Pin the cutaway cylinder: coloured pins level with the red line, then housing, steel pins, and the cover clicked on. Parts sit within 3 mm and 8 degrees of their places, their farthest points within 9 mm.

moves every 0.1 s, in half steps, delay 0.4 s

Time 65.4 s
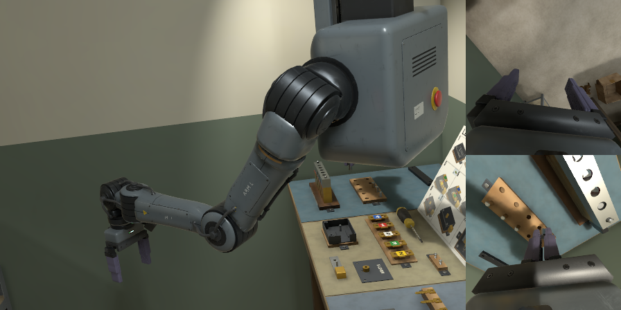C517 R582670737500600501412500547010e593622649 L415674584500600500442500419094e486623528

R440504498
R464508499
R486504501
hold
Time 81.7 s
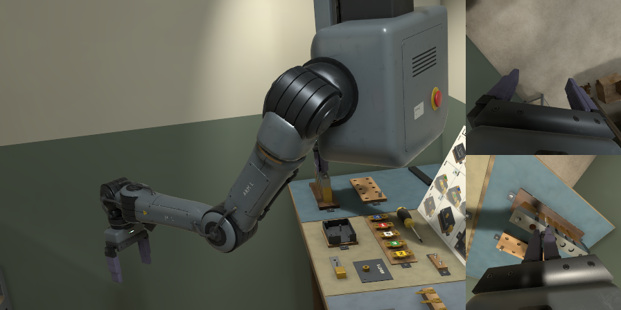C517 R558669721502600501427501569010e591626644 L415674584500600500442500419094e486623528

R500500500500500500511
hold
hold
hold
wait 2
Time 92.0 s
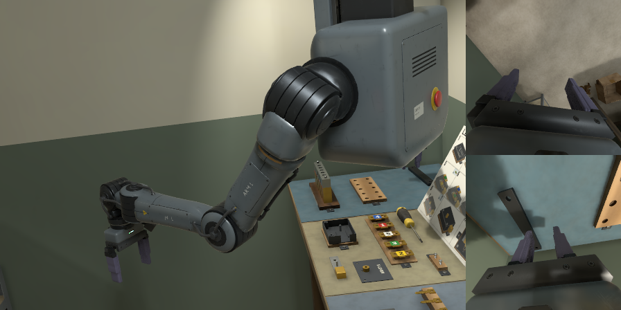C517 R642682746499596528400500497040e607624647 L415674584500600500442500419094e486623528

hold
hold
R500516500
R500530500
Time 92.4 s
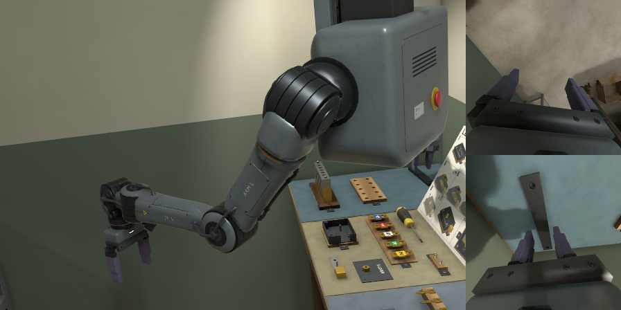C517 R650686749498596529400500491040e613619652 L415674584500600500442500419094e486623528

R500534500
R500528500
R500516500
hold
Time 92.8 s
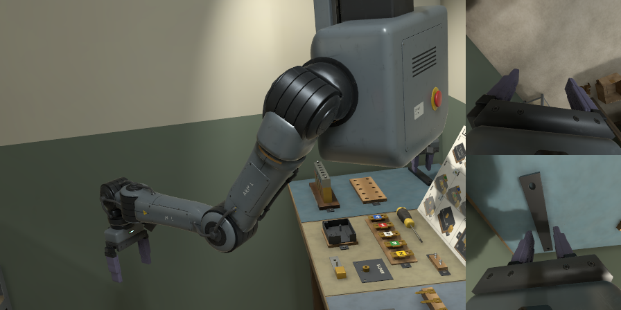C517 R650689749498596529400501491040e613618652 L415674584500600500442500419094e486623528

hold
hold
R500500500500500500460
hold
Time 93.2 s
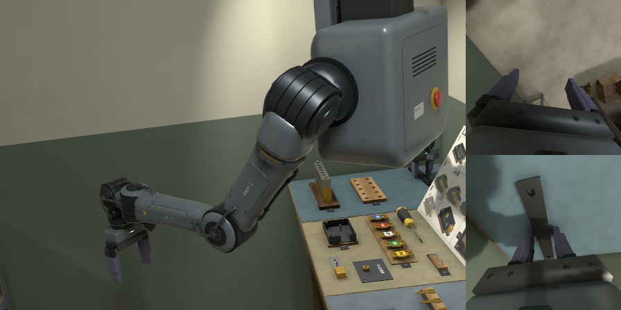C517 R650694749498596529400500491040e614617653 L415674584500600500442500419094e486623528

hold
hold
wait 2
R500498500
R500488500
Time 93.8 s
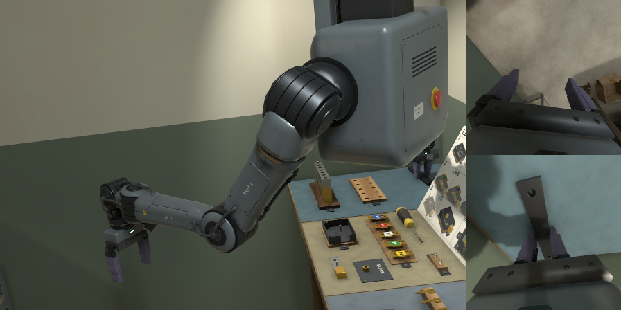C517 R650693749498596530400501491027e614617653 L415674584500600500442500419094e486623528

R496478500
R480470496
R459466490
R434470482500502500500
R418472480
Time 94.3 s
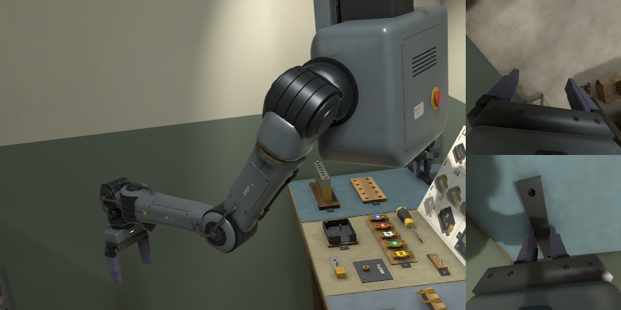C517 R650692749498595530400501491027e614617653 L415674584500600500442500419094e486623528

R410474478
R410472478500502500500
R410472478
R410474478498502502500
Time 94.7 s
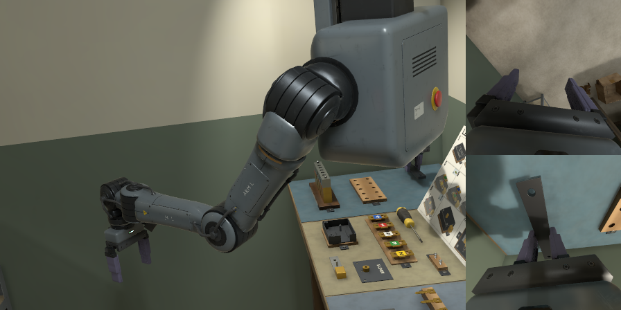C517 R639685746498595530400501492027e607624647 L415674584500600500442500419094e486623528

R412474478
R412472480500502500500
R412474478
R412474478
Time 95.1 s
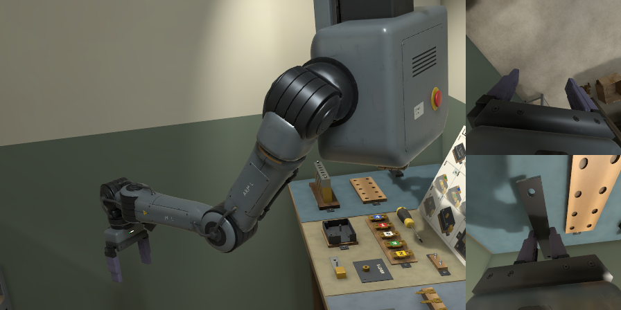C517 R619678741499595530400501493027e598630638 L415674584500600500442500419094e486623528

R410472478
R410472480500502502500
R412472480
R412474478498502500500
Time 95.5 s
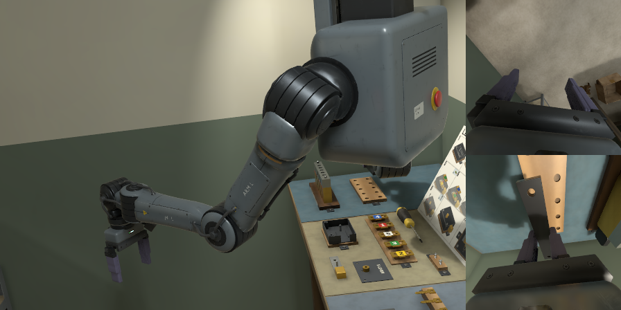C517 R599672735499595530400501495027e596634631 L415674584500600500442500419094e486623528

R408480485
R409486490500502500500
R423498495
R445508497
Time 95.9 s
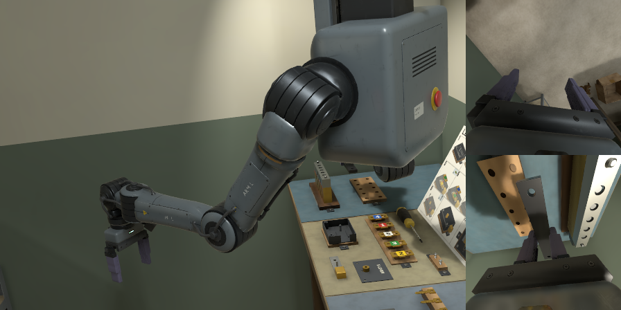C517 R578666730499595530400500496027e597635629 L415674584500600500442500419094e486623528

R472506499
R492502501
hold
hold
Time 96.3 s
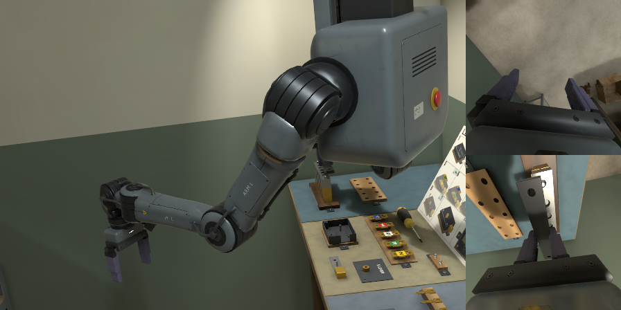C517 R560664728500596529400501497027e595633632 L415674584500600500442500419094e486623528

R500504500
R500508500
R500510500
R500510500
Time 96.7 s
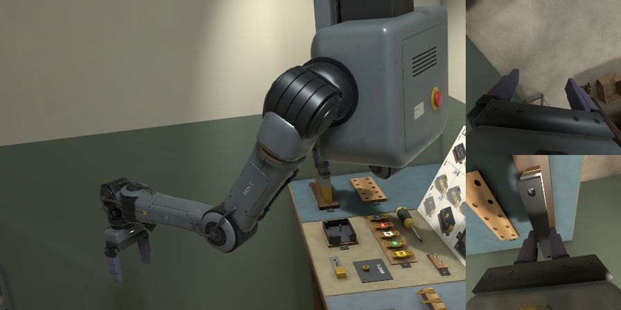C517 R558665728500596530400501497027e594633633 L415674584500600500442500419094e486623528

R500510500
R500512500
R500514500
R500518498
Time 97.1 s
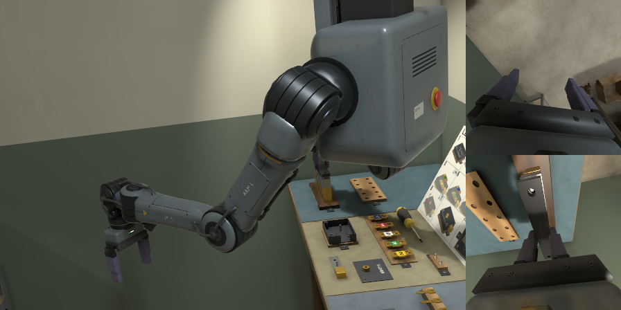C517 R558667728500596529400501497027e593633632 L415674584500600500442500419094e486623528

R500526498
R500532498
hold
R500532500
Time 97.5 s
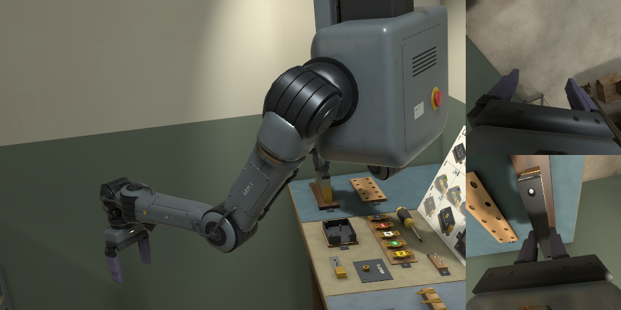C517 R558668728500595530400501497027e593633632 L415674584500600500442500419094e486623528

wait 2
R500520500
R500512500
R500504500
R500498500
R500496500
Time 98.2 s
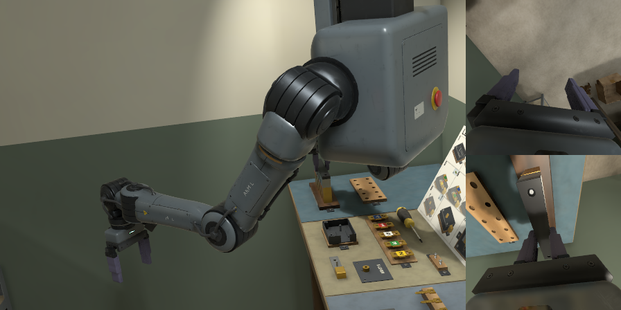C517 R558668728500595530400501497027e593633631 L415674584500600500442500419094e486623528

hold
hold
R500496500500500500523
hold
hold
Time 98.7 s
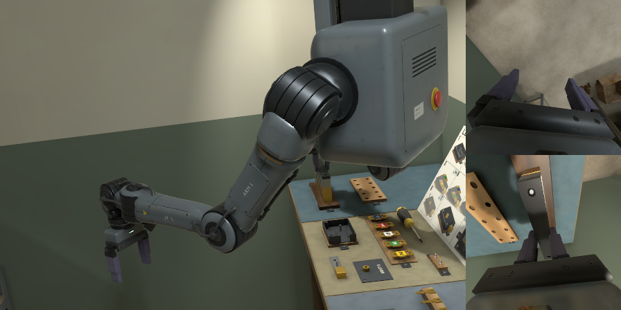C517 R558668728500596530400501497027e593633632 L415674584500600500442500419094e486623528

hold
hold
hold
hold
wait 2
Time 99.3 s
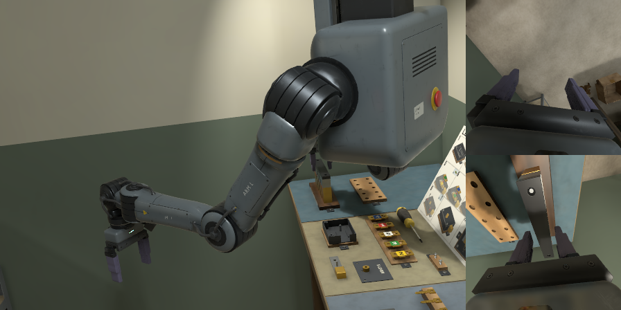C517 R558668728500595530400501497050e593633632 L415674584500600500442500419094e486623528

hold
R500498500e505502493
R500488500e508502495
R500474498e506500503
R500452496e507496509
R499440488
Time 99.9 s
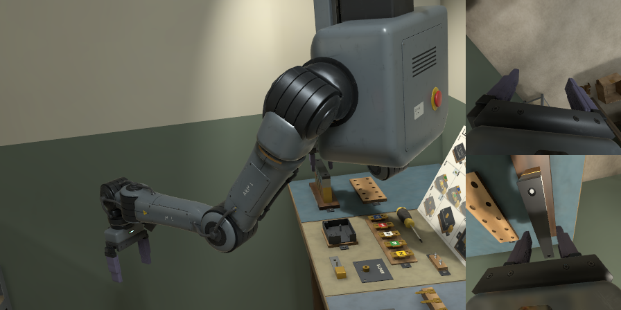C517 R558668728500596530400501497050e593633632 L415674584500600500442500419094e486623528

R501448470
R503462451
R504472439
R502478440
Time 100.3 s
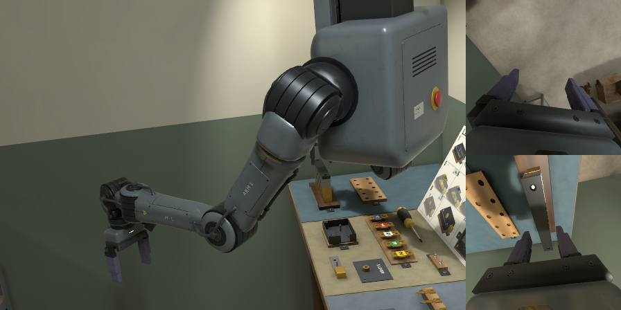C517 R558660727500595530400501497050e595633632 L415674584500600500442500419094e486623528

R503488464
hold
hold
hold
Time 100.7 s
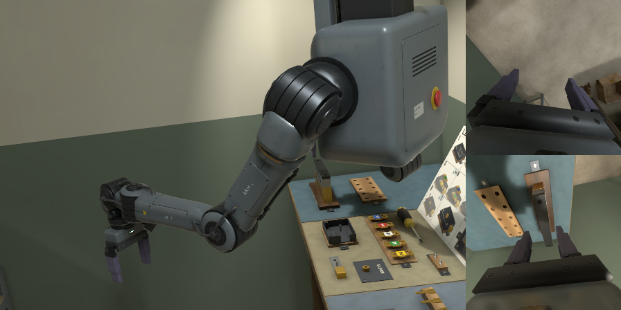C517 R559651715500595530400501497050e601634629 L415674584500600500442500419094e486623528

hold
hold
hold
hold
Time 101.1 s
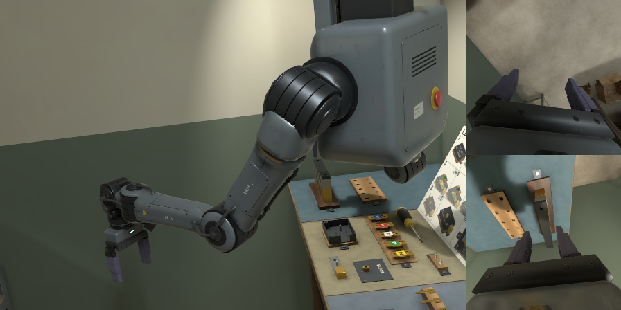C517 R559650713500595530400501497050e603635627 L415674584500600500442500419094e486623528

hold
hold
hold
hold
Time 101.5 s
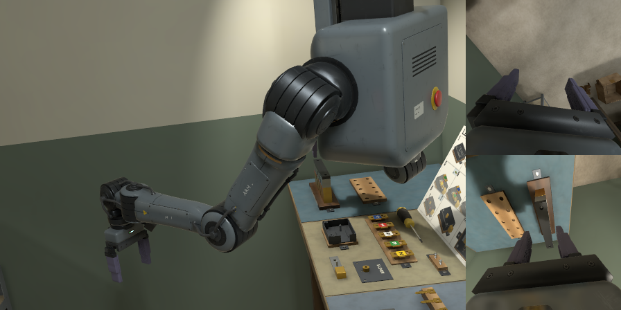C517 R559651713500596530400501497050e603635627 L415674584500600500442500419094e486623528

hold
hold
hold
hold
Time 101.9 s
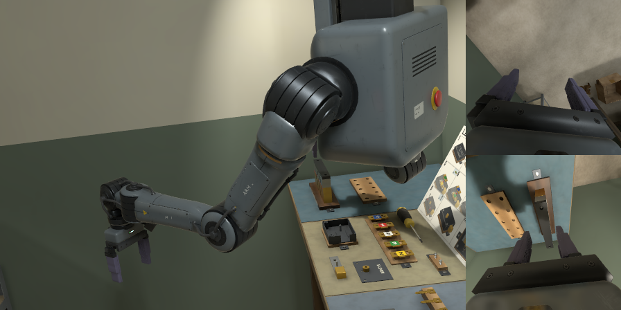C517 R559651713500596530400501497050e603635627 L415674584500600500442500419094e486623528

done
